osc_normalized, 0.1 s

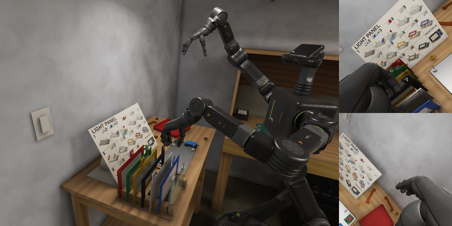R 519 -161 574, 0 0 -100, 100 0 0, 96, tips 15 -12 123, 21 106 124, 4 106 125, -13 107 122, -28 104 102. L 575 240 229, 1 0 -100, -94 34 -1, 26, tips 15 -23 125, 21 -63 126, 4 -64 126, -13 -64 122, -28 -66 109. Base. Camera 531 960 656, 9 -92 -37, -99 -12 6

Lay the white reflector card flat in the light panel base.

[0.000, 0.000, 0.000, 0.000, 0.000, 0.000, -1.00, 0.000, 0.000, 0.000, 0.000, 0.000, 0.000, 0.000, 0.000, 0.000, 0.000, 0.000, 0.000, 0.000, 0.000, 0.000, 0.061, 0.113, -0.053, -0.001, -0.005, 0.053, 0.64, 0.000, 0.029, 0.000, 0.000, 0.016, 0.000, 0.000, 0.010, 0.000, 0.000, 0.000, 0.000, 0.000, 0.000, 0.000, 0.000, 0.000, 0.000]
